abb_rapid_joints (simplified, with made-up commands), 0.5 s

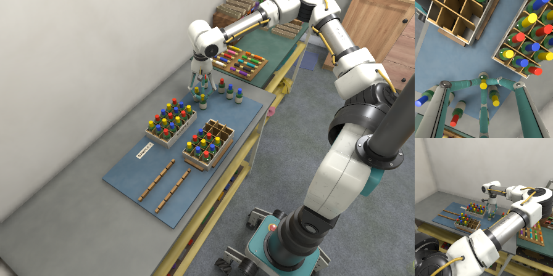R joints 119 35 -119 102 107 -73 54, 620 -160 907, 0 0 -100, 100 9 0, 13, tips 0 -14 199, 10 6 199, -11 7 199. Torso joints 287. Base. Camera 106 448 1666, 38 -47 -80, -78 -62 0
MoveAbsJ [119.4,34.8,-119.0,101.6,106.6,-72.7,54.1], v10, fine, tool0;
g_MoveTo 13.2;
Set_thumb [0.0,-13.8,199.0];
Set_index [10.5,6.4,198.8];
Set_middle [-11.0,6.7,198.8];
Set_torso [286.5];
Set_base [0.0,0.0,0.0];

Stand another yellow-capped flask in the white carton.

MoveAbsJ [122.5,34.8,-117.2,102.2,109.6,-75.9,54.5], v30, fine, tool0;
g_MoveTo 0.0;
Set_thumb [0.0,-1.4,194.6];
Set_index [-4.6,-3.0,192.5];
Set_middle [4.5,-2.6,192.6];
Set_base [0.0,-0.2,0.0];
